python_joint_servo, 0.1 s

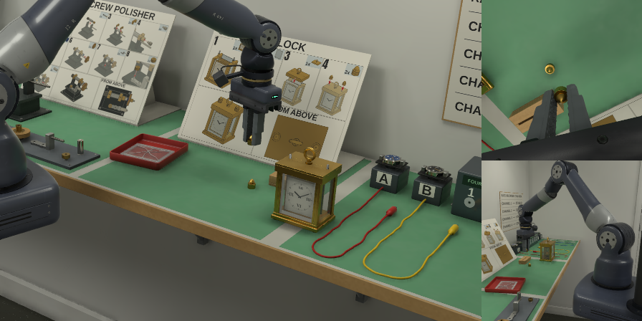R joints 17 51 66 0 63 -16, 589 -157 108, 0 0 -100, 2 100 0, 16. Torso joints 587. Camera -561 -1279 697, 66 66 -37, 72 -69 6
arm.servo_j([0.289, 0.898, 1.147, -0.001, 1.098, -0.274])
arm.gripper.move(0.016)
torso.move(0.587)

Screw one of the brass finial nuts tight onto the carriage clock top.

arm.servo_j([0.321, 0.871, 1.132, -0.002, 1.140, -0.706])
arm.gripper.move(0.000)
